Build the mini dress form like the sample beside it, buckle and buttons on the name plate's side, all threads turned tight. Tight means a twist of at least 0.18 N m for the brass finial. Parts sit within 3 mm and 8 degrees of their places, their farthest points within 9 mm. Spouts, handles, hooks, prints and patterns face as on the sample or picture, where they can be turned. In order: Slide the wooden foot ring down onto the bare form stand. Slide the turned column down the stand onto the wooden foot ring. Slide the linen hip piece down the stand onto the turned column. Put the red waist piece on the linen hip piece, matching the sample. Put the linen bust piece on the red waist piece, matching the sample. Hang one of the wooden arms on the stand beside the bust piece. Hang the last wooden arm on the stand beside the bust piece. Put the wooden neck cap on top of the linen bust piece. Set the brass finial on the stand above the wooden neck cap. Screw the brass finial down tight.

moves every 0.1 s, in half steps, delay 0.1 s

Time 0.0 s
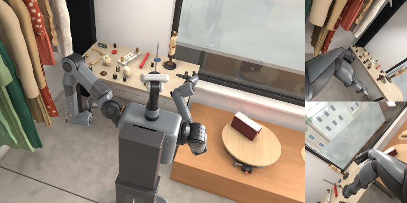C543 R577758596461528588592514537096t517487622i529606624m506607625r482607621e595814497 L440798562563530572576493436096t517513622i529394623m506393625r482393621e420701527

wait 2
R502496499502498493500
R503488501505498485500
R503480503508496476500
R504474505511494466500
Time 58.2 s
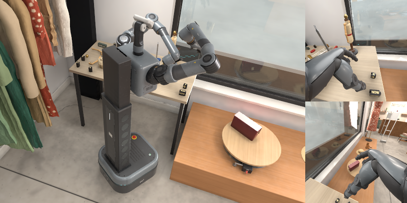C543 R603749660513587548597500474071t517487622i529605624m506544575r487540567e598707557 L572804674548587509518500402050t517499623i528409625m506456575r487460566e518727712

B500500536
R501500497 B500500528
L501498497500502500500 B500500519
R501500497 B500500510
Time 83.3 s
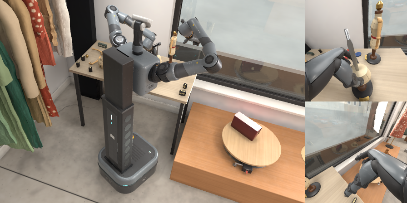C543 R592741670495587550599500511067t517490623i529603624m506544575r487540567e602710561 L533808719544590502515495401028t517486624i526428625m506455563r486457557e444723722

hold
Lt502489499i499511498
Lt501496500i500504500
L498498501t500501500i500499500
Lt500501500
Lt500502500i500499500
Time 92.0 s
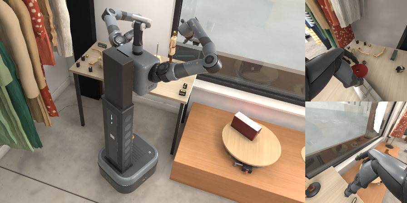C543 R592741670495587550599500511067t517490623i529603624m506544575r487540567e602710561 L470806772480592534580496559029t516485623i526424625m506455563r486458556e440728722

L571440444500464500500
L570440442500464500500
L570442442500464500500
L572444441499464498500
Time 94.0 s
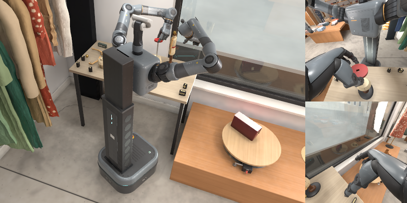C543 R592742670495587550599500511067t517490623i529603624m506544575r487540567e602710561 L535768719461592500485494599029t518485623i526424625m506455563r486458556e472717722

hold
L497504499
L497508499
L497512499497500499500
L498512501
L498510501
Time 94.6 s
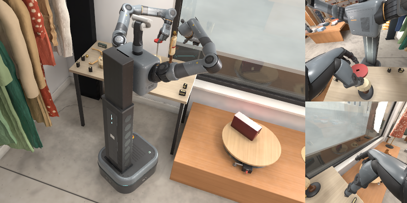C543 R592742670495587550599500511067t517490623i529603624m506544575r487540567e602710561 L535770719462592499485495599029t518485623i526424625m506455563r486458556e471718722

L500510500
L500512500
L500512500
L500508500
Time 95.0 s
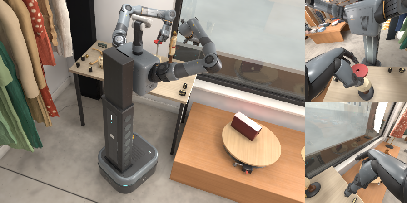C543 R592741670495587550599500511067t517490623i529603624m506544575r487540567e602710561 L535772719462592499485495599029t518485623i526424625m506455563r486458556e471719723

hold
Lt501488499
hold
hold
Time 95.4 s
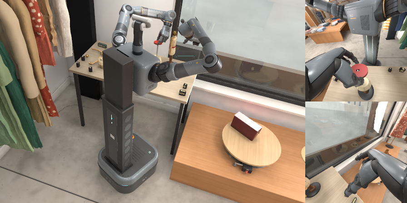C543 R592742670495587550599500511067t517490623i529603624m506544575r487540567e602710561 L535774719462592499485495599029t518485623i526424625m506455563r486458556e471719723

L500510500
L500522500
L500534500501502502500
L500540500
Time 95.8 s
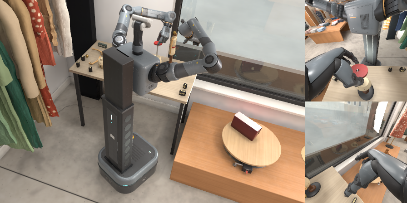C543 R592741670495587550599500511067t517490623i529603624m506544575r487540567e602710561 L535776719462592499485495599029t517485623i526424625m506455563r486458556e472720723

L500556500e508512504
L500574500
L500580500
L500576500
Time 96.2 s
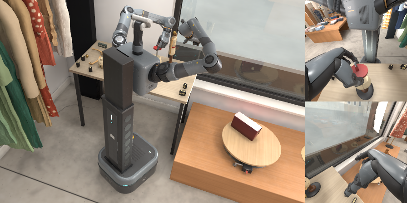C543 R592741670495587550599500511067t517490623i529603624m506544575r487540567e602709561 L535788719461592500486495599029t517485623i526424625m506455563r486458556e474723724

L500560500
L500544500
L499530498
L499518498
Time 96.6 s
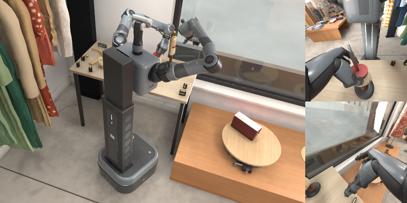C543 R592742670495587550599500511067t517490623i529603624m506544575r487540567e602709561 L535802719461592500486495599029t517485623i526424625m506455563r486458556e476729726

L500508500
hold
hold
Lt501491499i499508499
Lt501497500i500503500
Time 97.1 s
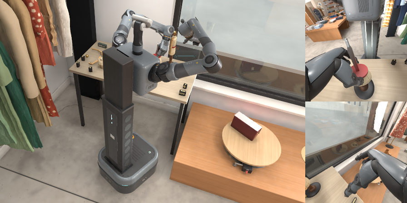C543 R592742670495587550599500511067t517490623i529603624m506544575r487540567e602709561 L535804719461592500486494599031t517486624i526423625m506455563r486458556e476730726

Lt500501500i500499500
Lt500501500i500499500
Lt500502500i500498500
Lt500502500i500498500
Lt500505500i500495500m500500502r500501502
Lt500508500i501491500m500501506r500501505
Lm500502507r500501505
Lm500501507r500501506
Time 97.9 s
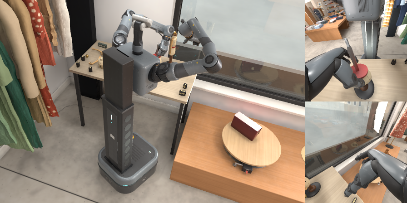C543 R592742670495587550599500511067t517490623i529603624m506544575r487540567e602709561 L535804719461592500486494599041t517493624i527414625m506456568r487459560e476730726

Lm500500505r500501505
Lm500499504r500501504
hold
Lr500500501
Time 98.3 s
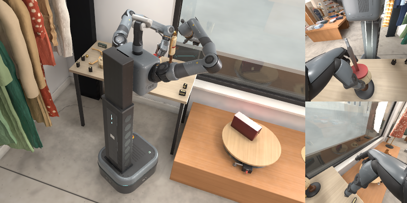C543 R592742670495587550599500511067t517490623i529603624m506544575r487540567e602709561 L535804719461592500486494599045t517496624i527412625m506456574r487460566e476730726

L504496500
L515488501
L530476501
L550456503500510500500
L562442513500518500500
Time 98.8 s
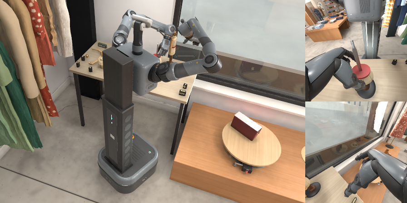C543 R592741670495587550599500511067t517490623i529603624m506544575r487540567e602709561 L538802719461592500486494599045t517496624i527412625m506456575r487460566e479730725

L556436535502524499500
L534442558502528499500
L489468574503530501500
L448498583503530501500e498496501
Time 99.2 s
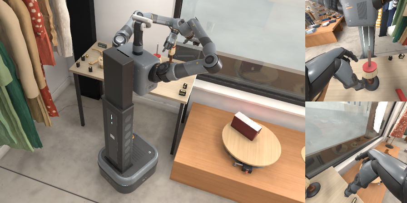C543 R592742670495587550599500511067t517490623i529603624m506544575r487540567e602709561 L549789727462592507503494600045t517496624i527412625m506456575r487460566e493730721

L424514582501530502500e474494510
L416520572501530502500e460490513
L410526563503530501500e450486514
L410526555502530499500
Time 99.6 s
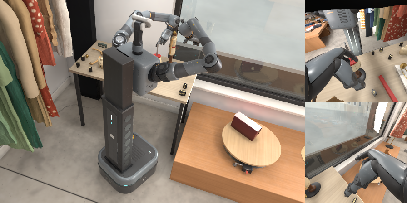C543 R592741670495587550599500511067t517490623i529603624m506544575r487540567e602709561 L535790744463592515525494597045t517496624i527412625m506456575r487460566e489728722

L407526548502530499500
L400528541503530501500
L396528535501530502500
L395526526501530502500
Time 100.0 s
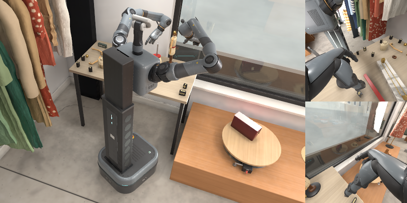C543 R592742670494587550599500511067t517490623i529603624m506544575r487540567e602710561 L514796755468591525547493588045t517496624i527412625m506456575r487460566e474725725

L393526516503528501500
L393528510503528501500
L393528504501530502500e413488483
L392526497501530502500e410490476
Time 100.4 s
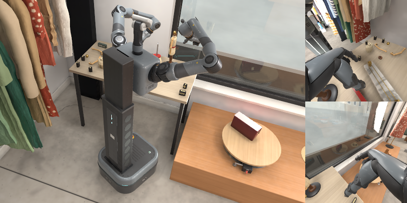C543 R592742670494587550599500511067t517490623i529603624m506544575r487540567e602710561 L491802759474591532565492575045t517496624i527412625m506456575r487460566e455723724

L391526489501528502500e400506471
L391526483501528502500e391522464
L392526474500528500500e388526450
L396526466500528500500e389528437
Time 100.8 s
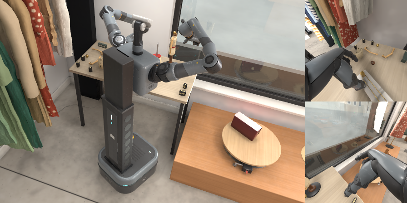C543 R592742670494587550599500511067t517490623i529603624m506544575r487540567e602710561 L467808757481591538581493558045t517496624i527412625m506456575r487460566e433724717

L399526459501530502500e392530423
L401524452501530502500e402528409
L403524446501528502500e408524391
L404524444503528501500e422510376
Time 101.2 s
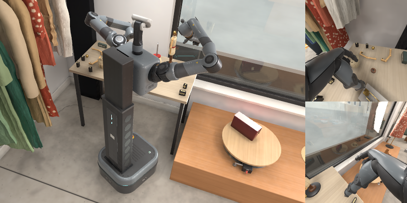C543 R592741670495587549599500511067t517490623i529603624m506544575r487540567e602709561 L446814748491591541592492538045t517496624i527412625m506456575r487460566e409730700

L410530442502528499500e449484380
L413532445501526502500e474456395
L428534456501522502500e495448429
L444538470500518500500e509452467
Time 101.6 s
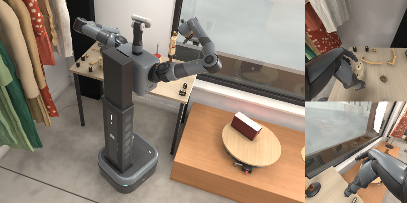C543 R592741670495587550599500511067t517490623i529603624m506544575r487540567e602710561 L426820736499590543598493517045t517496624i527412625m506456575r487460566e397727675

L466536483500512500500e513466501
L483530494e514482525
L494518500e508492522
hold
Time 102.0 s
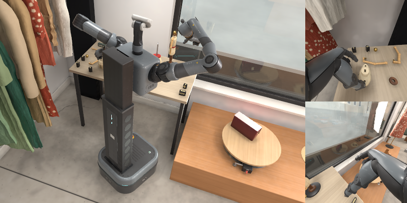C543 R592741670495587550599500511067t517490623i529603624m506544575r487540567e602709561 L418827731503590544600493507045t517496624i527412625m506456575r487460566e399719673

hold
hold
L498508511501502502500t500496500i500504500e508498521
L496518523e512498538
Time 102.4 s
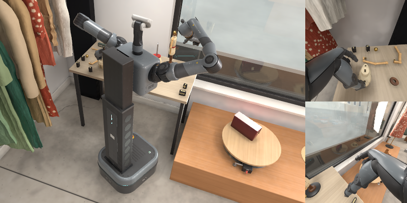C543 R592741670495587550599500511067t517490623i529603624m506544575r487540567e602709561 L417828731503590544599493508045t517496624i527412625m506456575r487460566e400719674

L498524524t500496500i500504500e512504543
L501526519t500497500i500505500
L500524513t500497500
L501518508t500497500i500505500
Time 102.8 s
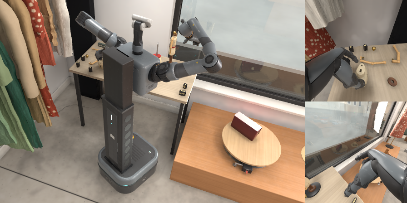C543 R592742670495587549599500511067t517490623i529603624m506544575r487540567e602709561 L417832736503590544600494507038t517491624i527417625m506456575r487460566e402720683

L501510504t500497500i500505500
Lt500497500i500505500
L500500500t500497500i500505500
Lt500496500i500506500
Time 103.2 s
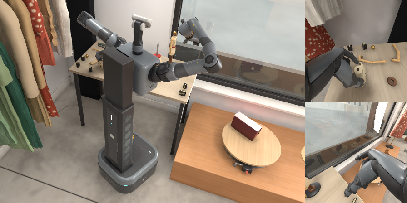C543 R592742670495587550599500511067t517490623i529603624m506544575r487540567e602709561 L417835737502590544600494507032t517488624i526424625m506456575r487460566e403721686

Lt500496500i500505500
Lt500496500i500506500
Lt500496500i500506500
Lt500496500i500506500
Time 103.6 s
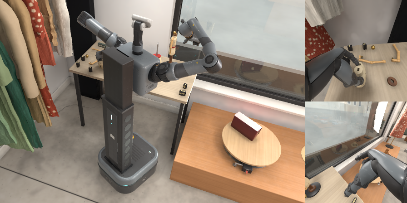C543 R592741670495587550599500511067t517490623i529603624m506544575r487540567e602709561 L417835737502590544600494507024t517483624i526430625m506456575r487460566e403721686

Lt500496500i500506500
Lt499495500i499506500
Lt500495500i500502500
Lt500497499i499505498
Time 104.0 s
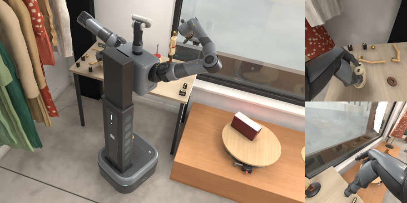C543 R592741670495587550599500511067t517490623i529603624m506544575r487540567e602709561 L417835737502590544600494507017t517479624i525436626m506456575r487460566e403721686

Lt501492498i499511496m500500498r500500498
Lt502486497i499517494m500500497r500500497
Lt502484497m500500497r500500497
Lt502483497i499516495m500500497r500500497
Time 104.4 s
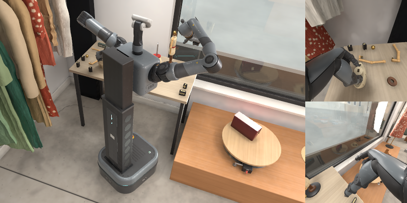C543 R592742670495587550599500511067t517490623i529603624m506544575r487540567e602709561 L417835737502590544600494507015t516479623i525438625m506456573r487460564e403721686

Lm500500497r500500497
Li499516494m500500497r500500497
Lm500500497r500500497
L501498502
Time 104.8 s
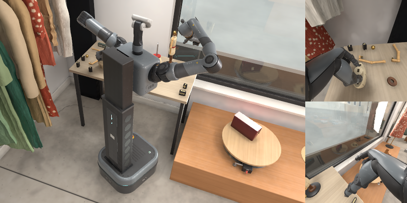C543 R592741670495587550599500511067t517490623i529603624m506544575r487540567e602709561 L417835737502590544600494507014t516478623i525438625m506456569r487460561e403721686

L503482503m500500497r500499498
L509462507
L526442518500498500500t504484496m500500497r500499499
L547428529500494500500
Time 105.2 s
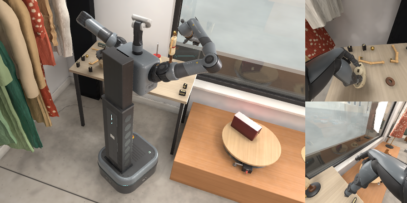C543 R592742670495587549599500511067t517490623i529603624m506544575r487540567e602709561 L418831738502590544600494507014t515478624i525439625m506456566r487459558e403720683

L564428540500494500500m500499498r500499499
L572436550500494500500e506520532
L578444554500492500500
L582446555500492500500
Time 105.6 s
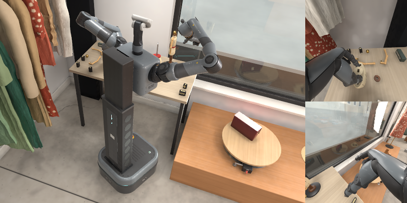C543 R592741670495587550599500511067t517490623i529603624m506544575r487540567e602709561 L430816746500590544599494511015t516478623i525439625m506455563r487458557e403721684

L584448548500492500500
L586448543500492500500
L588444536499492498500
L590442528499494498500
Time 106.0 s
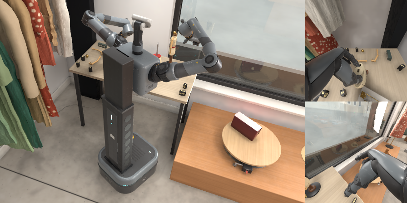C543 R592742670495587550599500511067t517490623i529603624m506544575r487540567e602709561 L448805757498590543598494518015t516478623i525439625m506455563r487458557e410725699

L591440520500494500500
L592440511502492499500
L592438502502492499500
L588440495500494500500e565496542
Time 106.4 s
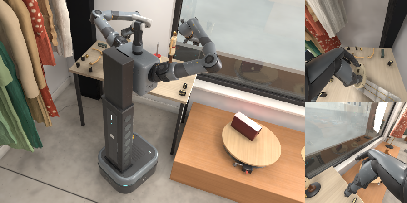C543 R592741670495587550599500511067t517490623i529603624m506544575r487540567e602709561 L468792762496590543597493524015t516478623i525439625m506455563r487458557e421728711

L573448490500494500500e562476528
L557456487e554460514
L548462486500496500500e550456507
L555456482502494499500t505483496r500499499e557452504
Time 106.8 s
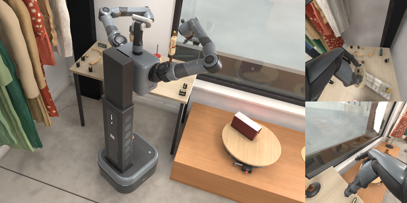C543 R592742670495587549599500511067t517490623i529603624m506544575r487540567e602710561 L485781761494590542596493528015t516478623i525439625m506455563r487458557e434724718

L569446472502492499500e570442499
L580440462500492500500e577434490
L581438453500492500500e579434483
L577440443500492500500e574438475
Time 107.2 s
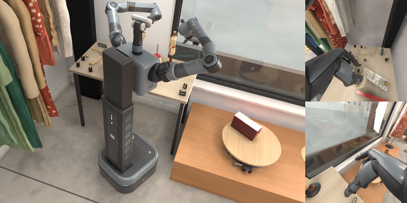C543 R592742670495587549599500511067t517490623i529603624m506544575r487540567e602710561 L499770755492590542594492533015t517478623i525439625m506455563r486457556e448711718

L571444437500492500500e569442468
L564446431499494498500e563444462
L560448426499494498500e559446457
L558452421500492500500e557452453
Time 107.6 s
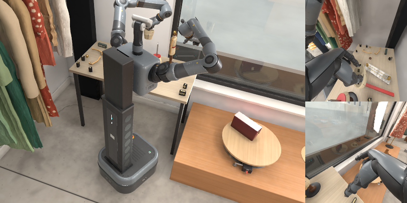C543 R592741670495587549599500511067t517490623i529603624m506544575r487540567e602710561 L515758742490590542592492538015t518478623i525439625m506455563r486457556e464698711

L557456419500492500500e556458449
L555462424499492498500t502483496e551464449
L546472434499494498500e545472455
L534488449499496498500e533484468
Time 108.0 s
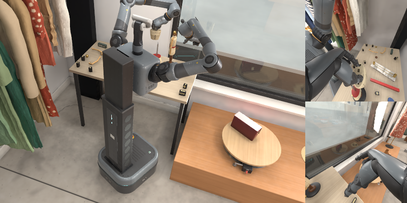C543 R592742670495587549599500511067t517490623i529603624m506544575r487540567e602710561 L528748725488590541589492544015t517478623i525439625m506455563r486457556e476689700

L522502468
L510508486498498501500
L502506495
hold
